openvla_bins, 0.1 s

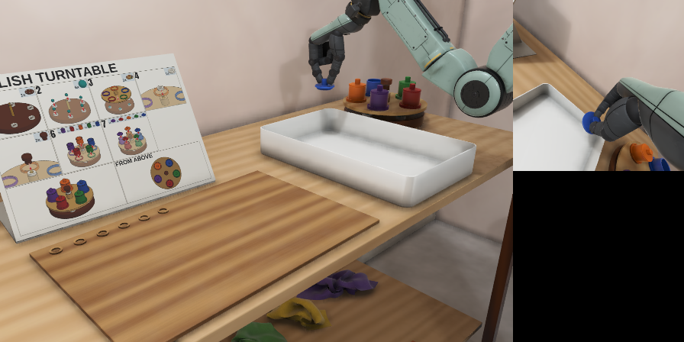R 178 -243 1280, 0 93 38, -76 -25 60, 2, tips 20 41 149, 22 72 150, 8 53 80, -13 50 71. Base. Camera 1245, -1 -92 -38

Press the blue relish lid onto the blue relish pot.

138 121 142 128 134 131 0 128 128 128 128 128 128 128 128 128 128 128 128 128 128 128
